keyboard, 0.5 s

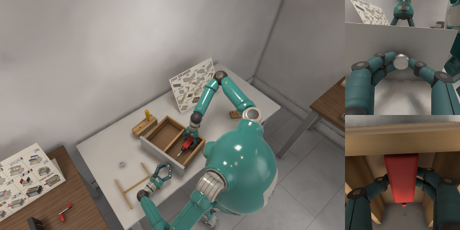R 92 1338 759, -17 97 -20, 79 0 -62, 35, tips 0 -26 144, 12 26 146, -12 26 146. L -49 1336 579, 63 4 78, 78 -1 -63, 20, tips 0 18 144, 12 -20 146, -12 -19 146. Base. Camera 1403, -1 80 60, 100 2 0

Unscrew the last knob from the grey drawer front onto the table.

R> a5 f1 s5 x14 L> x15
